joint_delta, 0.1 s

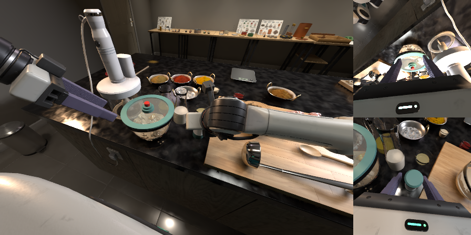R joints 87 15 -88 114 -131 84 78, 486 54 54, 60 23 -77, 36 -93 1, 72. L joints 104 103 -64 138 112 -85 12, 327 316 181, 47 -26 -84, 48 88 0, 75. Torso joints 352. Base. Head 20 44. Camera 147 28 405, 68 25 -69, 34 -94 0

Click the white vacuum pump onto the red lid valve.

R499502501501500498500460 B500500500
